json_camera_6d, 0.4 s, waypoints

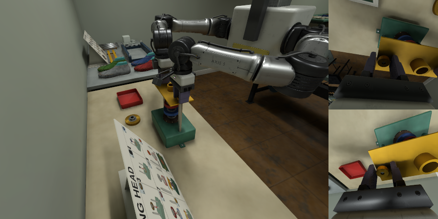R -1 -145 735, 3 80 60, 29 57 -77, 36. L 64 -49 599, 4 80 60, -38 -54 75, 36. Base. Camera 572, -4 -80 -60
{"right": {"position": [-0.001, -0.145, 0.735], "rotation": [0.958, -0.196, 0.210, 0.286, 0.567, -0.772], "gripper": 0.036}, "left": {"position": [0.064, -0.049, 0.599], "rotation": [-0.925, 0.252, -0.284, -0.379, -0.541, 0.751], "gripper": 0.036}, "base": [0.000, 0.000, 0.000]}

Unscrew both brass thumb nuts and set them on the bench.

{"right": {"position": [-0.001, -0.146, 0.735], "rotation": [0.958, -0.199, 0.208, 0.285, 0.562, -0.776], "gripper": 0.000}, "left": {"position": [0.064, -0.048, 0.598], "rotation": [-0.925, 0.251, -0.284, -0.378, -0.541, 0.751], "gripper": 0.000}, "base": [0.000, 0.000, 0.000]}
